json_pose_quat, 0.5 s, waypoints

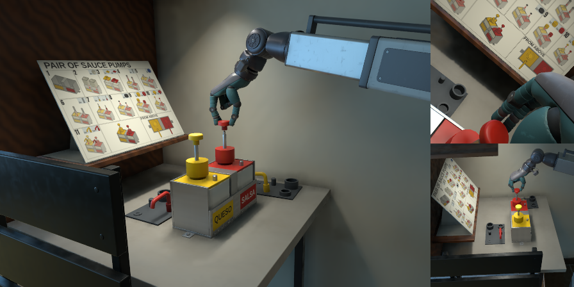R 743 -249 248, 0 -1 -100, 99 -13 0, 27, tips 15 24 122, 24 67 123, 6 66 123, -8 28 65, -16 31 57. Base. Camera 385 603 388, 40 -89 -22, -91 -41 -3
{"arm": {"position": [0.743, -0.249, 0.248], "rotation": [0.002, 0.753, 0.658, -0.002], "gripper": 0.027, "thumb": [0.015, 0.024, 0.122], "index": [0.024, 0.067, 0.123], "middle": [0.006, 0.066, 0.123], "ring": [-0.008, 0.028, 0.065], "little": [-0.016, 0.031, 0.057]}, "base": [0.000, 0.000, 0.000]}

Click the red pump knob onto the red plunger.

{"arm": {"position": [0.743, -0.250, 0.235], "gripper": 0.012, "thumb": [0.017, 0.040, 0.118], "index": [0.023, 0.060, 0.121], "middle": [0.006, 0.058, 0.120], "ring": [-0.008, 0.028, 0.064], "little": [-0.016, 0.030, 0.058]}}
